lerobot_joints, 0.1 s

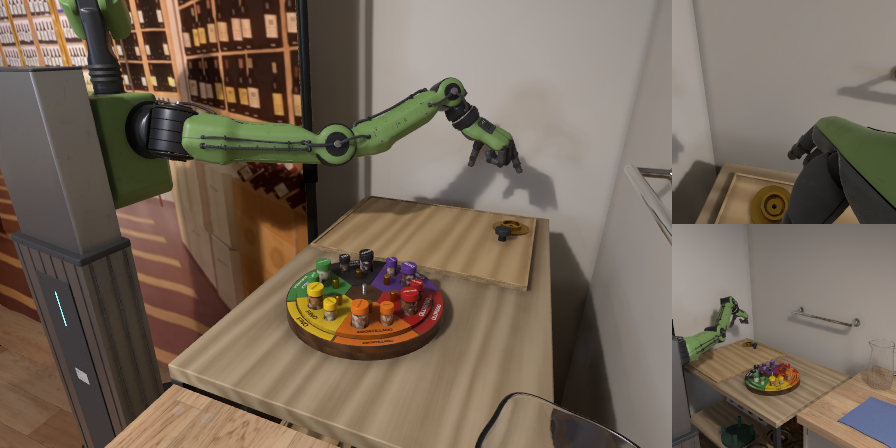R joints 70 53 39 -76 59, 542 -743 168, 39 -4 -92, -11 -99 0, 71, tips 15 -13 123, 15 104 124, 7 43 74, -10 40 66. Torso joints 623. Base. Camera -535 -920 444, 79 47 -38, 50 -86 -2
{"j1.pos": 70.2, "j2.pos": 52.6, "j3.pos": 39.2, "j4.pos": -76.3, "j5.pos": 58.8, "grip.pos": 74, "thumb_x.pos": 15.1, "thumb_y.pos": -12.7, "thumb_z.pos": 122.8, "index_x.pos": 15.2, "index_y.pos": 104.2, "index_z.pos": 124.2, "middle_x.pos": 6.6, "middle_y.pos": 43.3, "middle_z.pos": 74.3, "ring_x.pos": -9.9, "ring_y.pos": 40.3, "ring_z.pos": 65.7, "t1.pos": 622.6, "forward.pos": 0.0, "left.pos": 0.0, "turn_left.pos": 0.0}

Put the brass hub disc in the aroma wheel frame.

{"j1.pos": 68.0, "j2.pos": 52.0, "j3.pos": 37.5, "j4.pos": -74.3, "j5.pos": 60.4, "grip.pos": 74, "thumb_x.pos": 15.2, "thumb_y.pos": -12.5, "thumb_z.pos": 122.8, "index_x.pos": 15.3, "index_y.pos": 105.7, "index_z.pos": 123.2, "middle_x.pos": 6.6, "middle_y.pos": 43.3, "middle_z.pos": 74.5, "ring_x.pos": -9.9, "ring_y.pos": 40.3, "ring_z.pos": 65.8, "t1.pos": 622.5, "forward.pos": 0.0, "left.pos": 0.0, "turn_left.pos": 0.0}
